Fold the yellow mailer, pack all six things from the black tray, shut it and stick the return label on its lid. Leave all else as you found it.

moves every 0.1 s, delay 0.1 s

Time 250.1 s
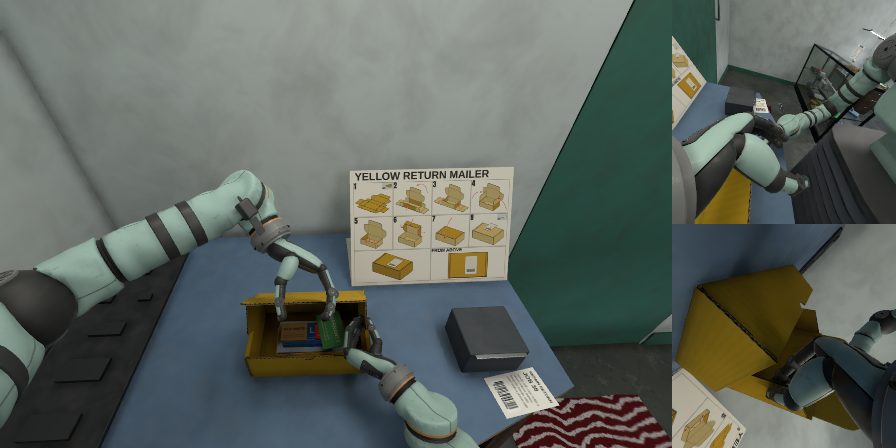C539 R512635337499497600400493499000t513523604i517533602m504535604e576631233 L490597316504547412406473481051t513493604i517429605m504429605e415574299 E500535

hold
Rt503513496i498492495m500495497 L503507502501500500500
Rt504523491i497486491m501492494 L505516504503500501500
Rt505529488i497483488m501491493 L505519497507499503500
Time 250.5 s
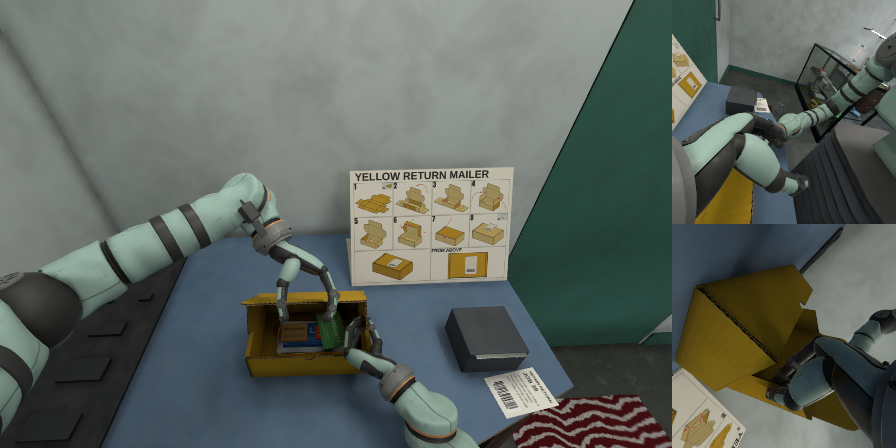C539 R512635337499497600400493499000t513523604i517533602m504535604e576631233 L491600317504549413406473481051t513493604i517429605m504429605e417576299 E500535

L503518488510497504500
Rt505526490i497485490m501492495 L501520487513497504500
Rt505527489i497484489 L501522490515497505500m498497499
Rt504529488i497483488m501491494 L501523493515496506500
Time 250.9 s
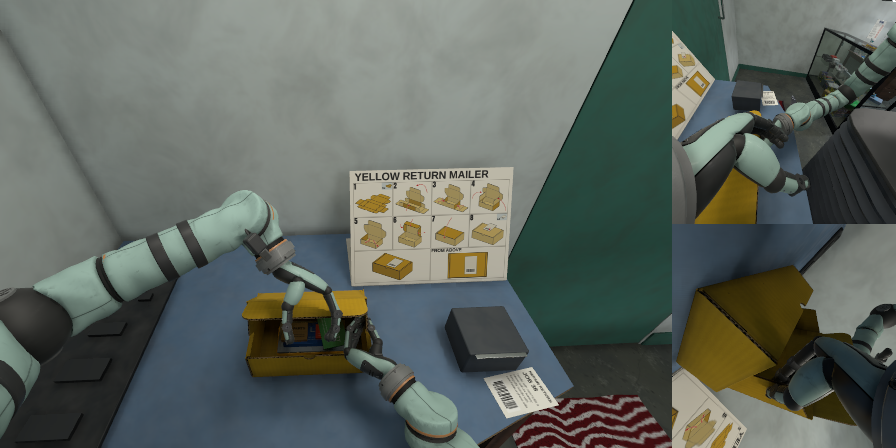C539 R513636338499497600400493499000t514524604i517533602m504535603e576631233 L492610313503565424408472472050t513493604i517429605m506431605e412579296 E500535

L501523496515495506500m498496500
L501522499515495505500m497495500
L501521501515495504500m497494500
L501519503516494504500
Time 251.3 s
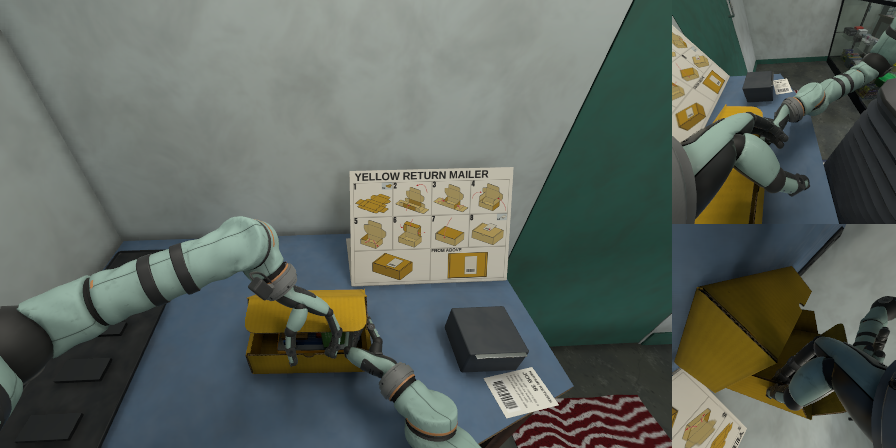C539 R513635338499497600400493499000t513524604i517533602m504535604e576631233 L492620312503581441412474460051t513493604i517429605m505431605e408583292 E500535

L501518505516494504500m496494500
L501516506516494504500m496495500
L501515507516494503500m496496500
L501514508516494503500
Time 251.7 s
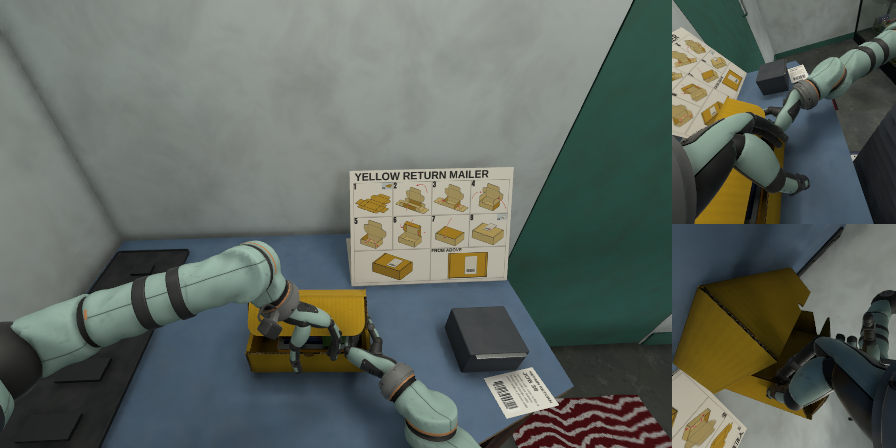C539 R513635338499497600400493499000t513524604i517533602m504535604e576631233 L493629315502593462417480448052t513493604i517429605m503427605e406587289 E500535

L501510506516494503500m498498500
L503498492513490503500
L504484479511486503500m499499500e497502497
L503474478511485501500
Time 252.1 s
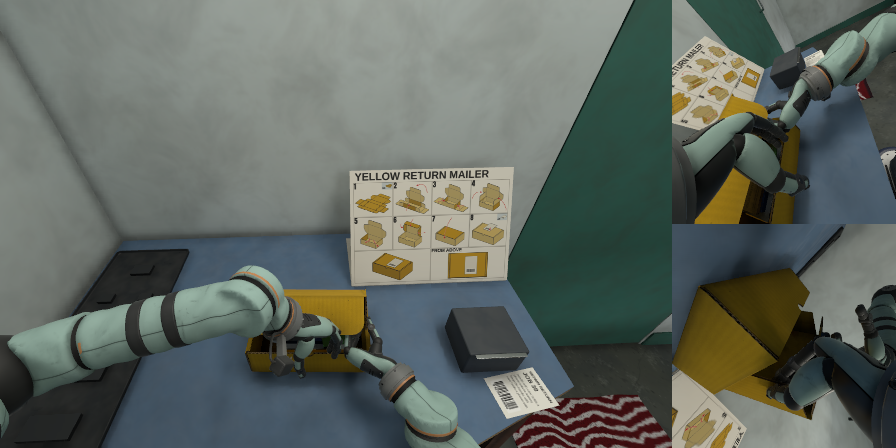C539 R513635338499497600400493499000t513524604i517533602m504535604e576631233 L494629313501598482427488433053t513493604i517429605m502426605e405589287 E500535

L503469483512486500500m500501500
L502465490512487499500
L501463497512488498500m501502500
Rt504522492i497486491m501492495 L500468505511487498500m502502500
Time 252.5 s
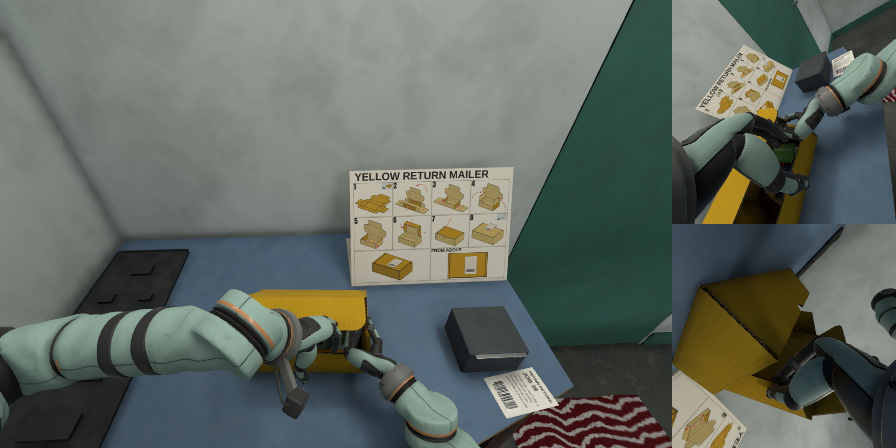C539 R513635338499497600400493499000t513524604i517533602m504535604e576631233 L494614309504600502442504418052t513493604i517429605m502427605e406585290 E500535

Rt504519493i498488492m501493495 L500476512508485498500
L500484521505484499500
Rt504521493i498487492 L500491529504483500500
Rt504524491i497485490m501492494 L499494533503482500500
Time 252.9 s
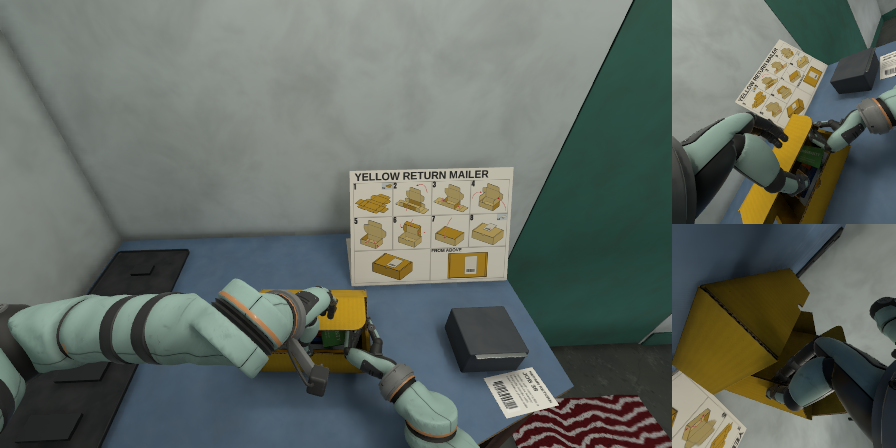C539 R513635338499497600400493499000t513523604i517533602m504535603e576631233 L494607319504599512464513408052t513493604i517429605m503429605e411581295 E500535

Rt504527489i497483489m501491494 L499495533502482500500
Rt505529488i497483487m501491493 L500495533503482499500
L500495531503483499500
Ri497483488 L500497518502490500500
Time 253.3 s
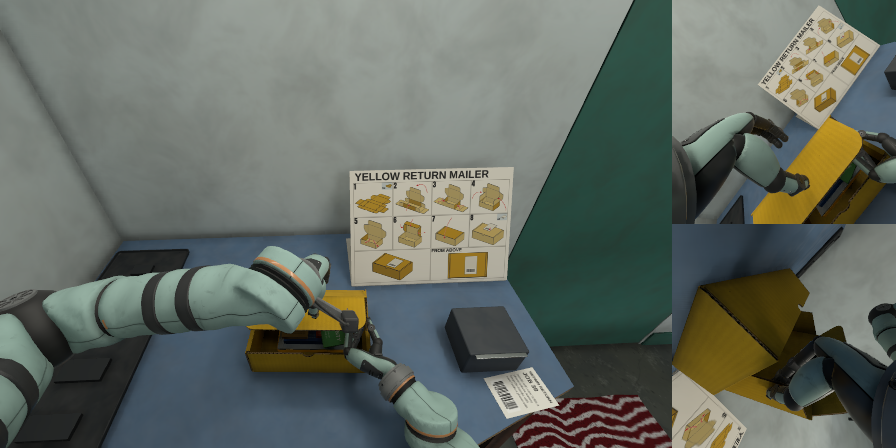C539 R513635337499497600400493499000t513523604i517532602m504534603e576631233 L494605334502599516491516402052t513493604i517429605m503429605e418580298 E500535

L500499505
L500499499500499500500
hold
L500498499
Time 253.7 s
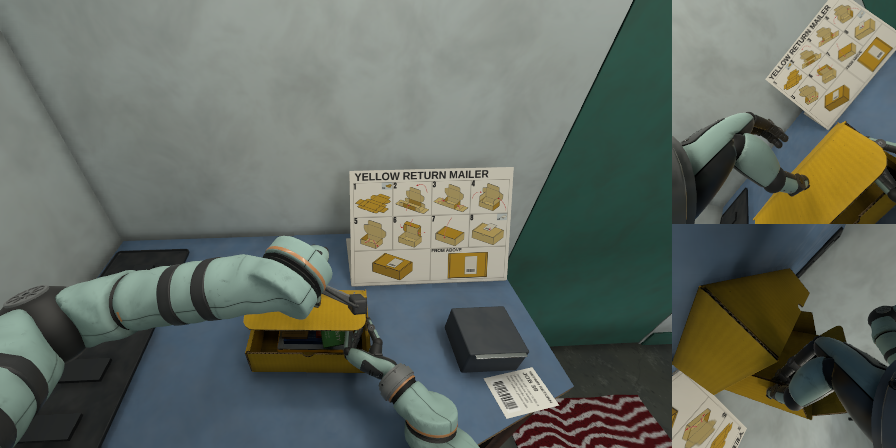C539 R513635337499497600400493499000t513524604i517533602m504535603e576631233 L494605336501599516494516401052t513493604i517429605m503429605e419580298 E500535

Rt503521493i498486491m501493495 L500501499500501500500
Rt501508498i499495497m500497498 L500513497500503500500
Rt500499500i500501500m500501500 L501524495500505500500
R500499496t500499500m500501500 L501525496
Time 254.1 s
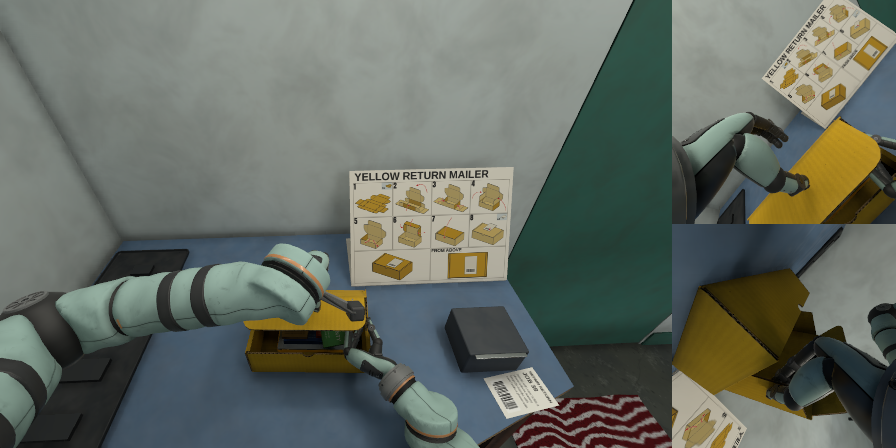C539 R512635337499497600400493499000t512523604i517534602m504536604e576631233 L494611335501599516490516402052t513493604i517429605m503429605e417583297 E500535

R501499493t500499500i500501501m500502500 L500521497
R500499483t500498500i500501501m500502500 L500512498
R500500472t500495499i500507501m500508500
R503498469t501491500i500520502m500520502
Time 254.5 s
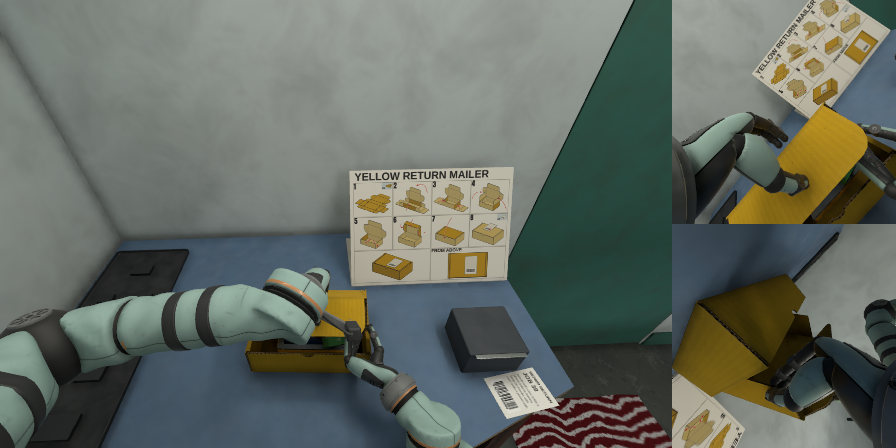C539 R513636330499497600400493499005t512520604i517536603m504539604e576631226 L494617334502599516489516402051t512492604i517429605m503429605e417586295 E500535

R507496471t501488500i500524502m500521501
R515491478t500486501i500523502m500520501
R522486486t500484500i500523500m500520500
R524486492499500500500t500483500i501521500m500521501
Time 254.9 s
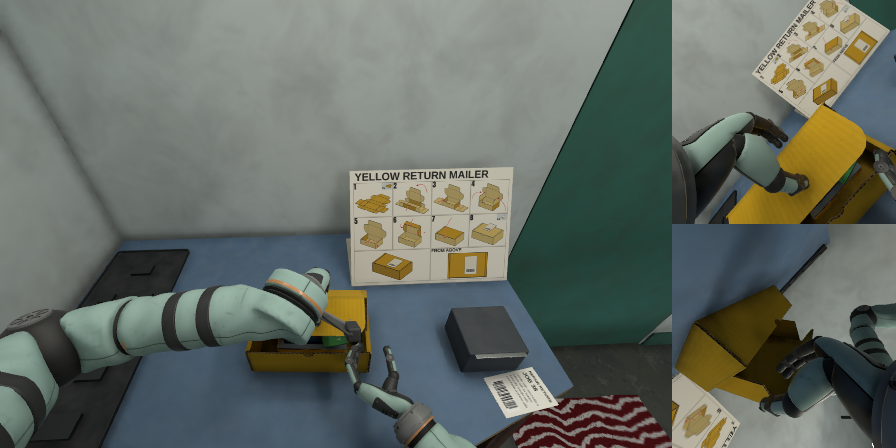C539 R519633321499497600400493499047t513505605i517564606m504564605e584629217 L494617335502599516489516402051t513492604i517429605m503429605e417587295 E500535

R521486497498500501500t500485499i501521500m500521500
R517486501495500501500
R514487505492500500500 Lt501500501
R512488510488500500500t500499500
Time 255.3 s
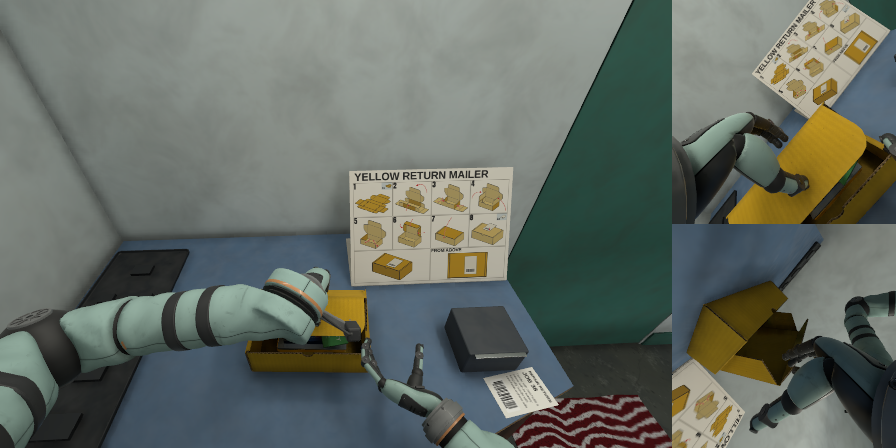C539 R527628321499505600400492499081t513490603i518585606m504585605e602621226 L494617335502599516489516402052t512493604i517429605m503429605e417586295 E500535

R510489513485500500500t500502501e542463555
R507491514483500500500t500503501
R506492514483501500500 Lt501500500
R504492513484500500500
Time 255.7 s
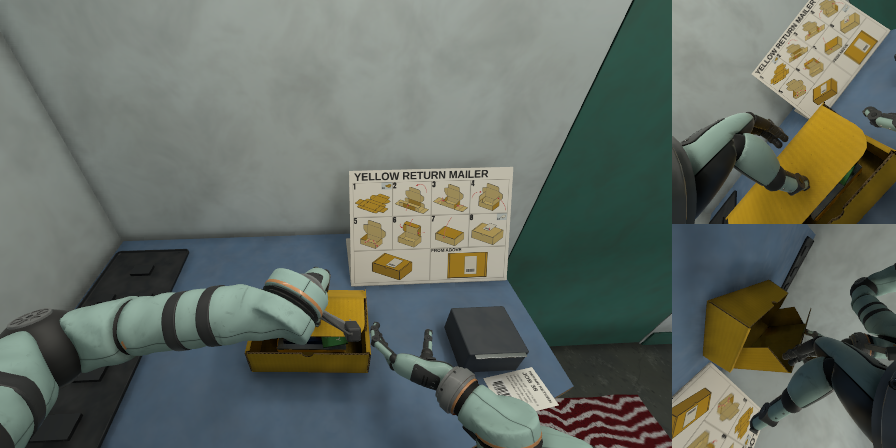C539 R531625327500529596400492502080t513492604i518585606m504585605e616605247 L494617335502599516489516402052t512493605i517429605m503429605e416586295 E500535

R504492513484500500500
R504491515483500500500
R503492516482500500500 Lt501500499
R502493517481500500500
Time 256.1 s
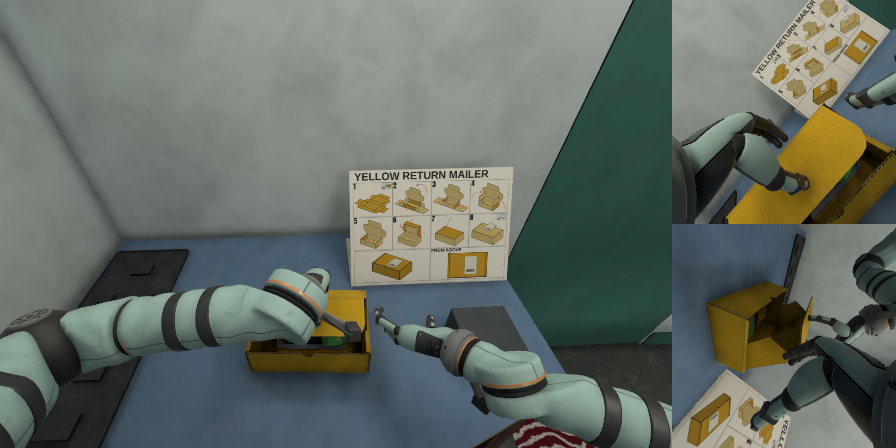C539 R533623334500552585400493504080t513493604i518585606m504585605e620590263 L494617334502599516489516402052t512493605i517429605m503429605e416586295 E500535

R501493518482500500500
R499493517483500500500 Lt501499500
R496495516483499500500
R494496516485499500500
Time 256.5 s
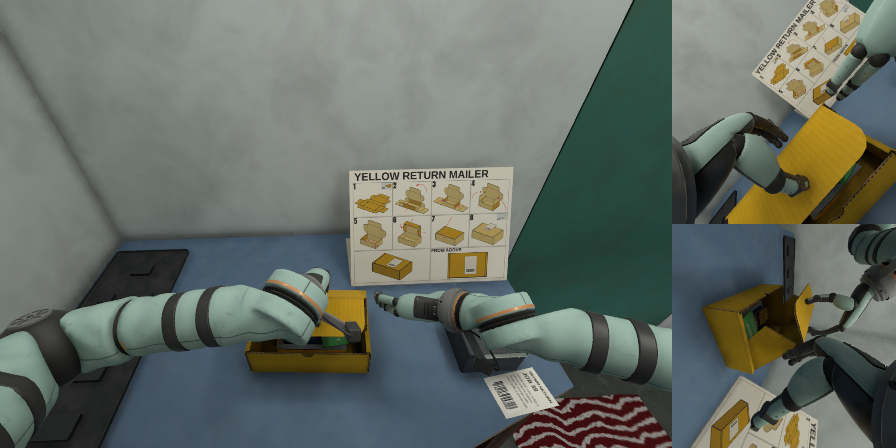C539 R533622341500573569400495505080t513493604i518585606m504585605e618573277 L494617334502599516489516402052t513493604i517429605m503429605e416586295 E500535

R492497516487500500500
R488500516487500500500
R484501517487500500500
R481502520487500500500
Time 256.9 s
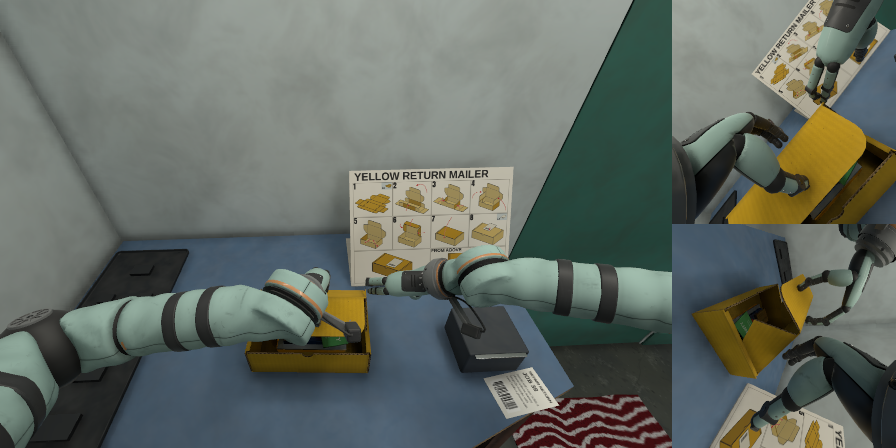C539 R528623349500585553400496506080t513493604i518585606m504585605e610563289 L494617334501599516489516402052t513493604i517429605m503429605e416586295 E500535

R477504523486500500500 Lt501498500
R476504524485500500500
R476503524485500500500
R475504524485500500500
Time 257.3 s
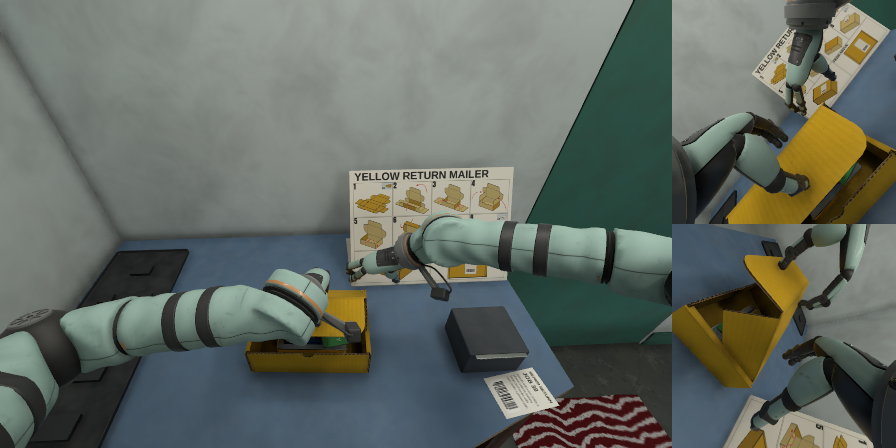C539 R518625359501594533400498507080t513493604i518585606m504585605e593562299 L494617334502599516489516402052t513493604i517429605m503429605e417586294 E500535

R475505524485500500500 Lt501498501
R477507523486500501500
R479511519487500501500
R485520511491500500500
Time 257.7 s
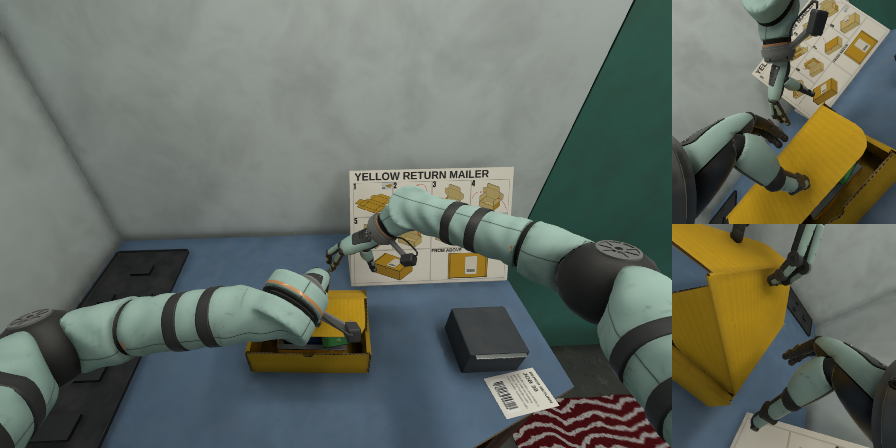C539 R508629369500599511400499506080t513493604i518585606m504585605e569570305 L494617334502599516489516402051t513493605i517429605m503429605e417586294 E500535

R492528503496500499500
R498534498 Lt500498500
R500534495500501500500
R501525492 Lt499499499
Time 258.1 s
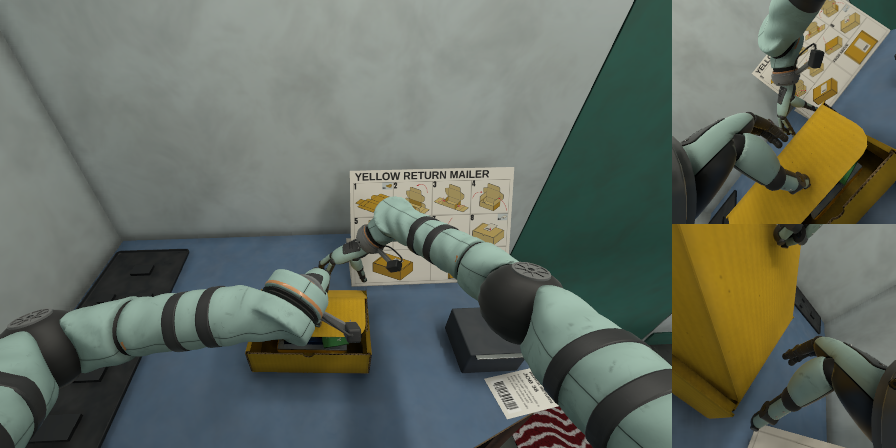C539 R505643370499600507400499506080t513493604i518585606m504585605e552578303 L494617334502599516489516402051t513492605i517429605m503429605e417586294 E500535

R501514489
R501504492
hold
R501499497
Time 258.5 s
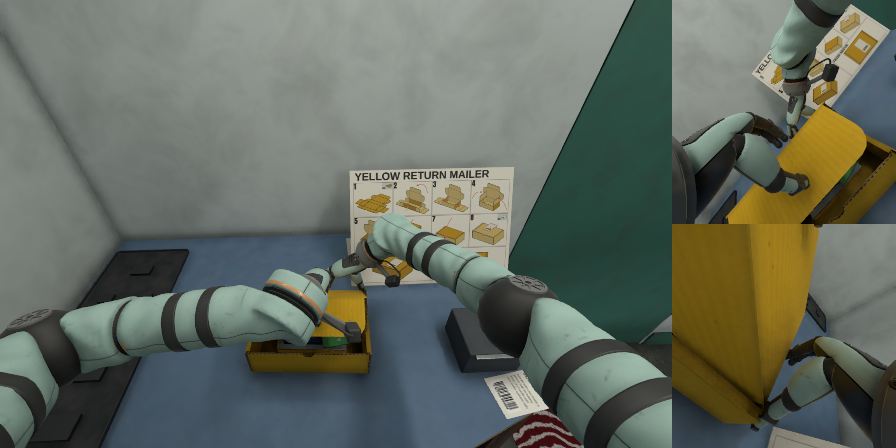C539 R505647367500600507400499506080t512493604i518585606m504585605e556580302 L494617334502599516489516402051t513492604i517429605m503429605e417586294 E500535

hold
hold
R501498498t501500500 L500508503506500499500t499499500
R501498499 L501516507511500499500
